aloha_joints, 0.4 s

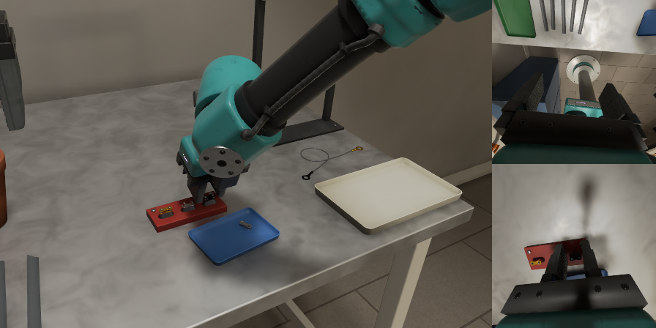R joints -17 60 89 -57 26 58, 774 -18 37, 37 5 -93, 12 -99 0, 27. L joints -12 20 105 -22 61 24, 561 255 291, 0 0 -100, 0 -100 0, 94. Camera 226 173 423, 78 -37 -51, -40 -91 4
[-0.213, 0.345, 1.836, -0.391, 1.070, 0.422, 1.00, -0.301, 1.039, 1.545, -1.001, 0.455, 1.005, 0.29]

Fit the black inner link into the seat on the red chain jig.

[-0.213, 0.345, 1.837, -0.391, 1.070, 0.422, 1.00, -0.316, 1.010, 1.541, -0.942, 0.481, 0.953, 0.33]
